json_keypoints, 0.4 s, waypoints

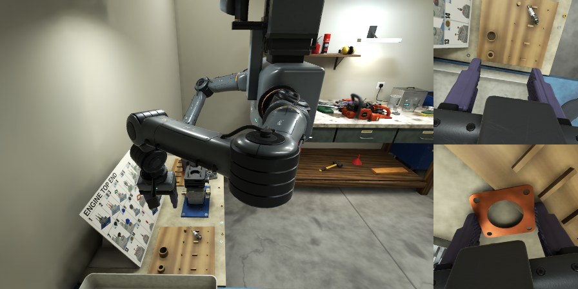R 408 -248 17, 7 -9 -99, 83 -55 11, 71. L 400 325 303, -1 -26 -97, -100 0 1, 62. Base. Camera 228 833 772, 1 -89 -46, -100 -2 0
{"right": {"points": [399.1, -237.3, 136.7, 370.0, -223.3, 12.4, 445.3, -273.6, 22.5]}, "left": {"points": [400.7, 356.1, 418.8, 358.9, 325.0, 303.2, 440.7, 325.1, 302.5]}, "base": [0.0, 0.0, 0.000]}

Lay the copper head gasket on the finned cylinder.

{"right": {"points": [378.1, -145.3, 264.4, 343.2, -143.6, 141.6, 424.9, -173.5, 149.0]}, "left": {"points": [400.9, 356.0, 418.9, 359.1, 324.9, 303.3, 440.9, 325.0, 302.7]}}
